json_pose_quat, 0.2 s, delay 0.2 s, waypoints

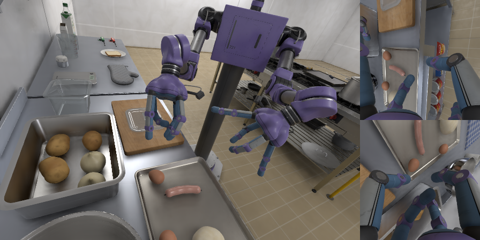R 852 -257 156, 61 8 -79, 69 -55 47, 54, tips 0 -42 179, 47 0 179, -1 32 190, 25 0 142. L 758 2 120, 8 -60 -79, -97 13 -19, 45, tips 0 33 179, 144 0 159, 0 -32 179, -144 0 159. Camera 1248 -158 510, -81 -8 -58, -23 96 18
{"right": {"position": [0.852, -0.257, 0.156], "rotation": [0.118, 0.826, 0.459, 0.304], "gripper": 0.054, "thumb": [0.000, -0.042, 0.179], "index": [0.047, 0.000, 0.179], "middle": [-0.001, 0.032, 0.190], "ring": [0.025, 0.000, 0.142]}, "left": {"position": [0.758, 0.002, 0.120], "rotation": [0.171, 0.601, -0.732, 0.272], "gripper": 0.045, "thumb": [0.000, 0.033, 0.179], "index": [0.144, 0.000, 0.159], "middle": [0.000, -0.032, 0.179], "ring": [-0.144, 0.000, 0.159]}}

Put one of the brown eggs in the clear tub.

{"right": {"position": [0.884, -0.235, 0.137], "rotation": [0.073, 0.858, 0.449, 0.236], "thumb": [0.000, -0.043, 0.179], "ring": [0.026, 0.000, 0.136]}, "left": {"position": [0.758, 0.002, 0.121], "rotation": [0.172, 0.603, -0.731, 0.270], "thumb": [0.000, 0.032, 0.178], "index": [0.146, 0.000, 0.157], "ring": [-0.146, 0.000, 0.157]}}
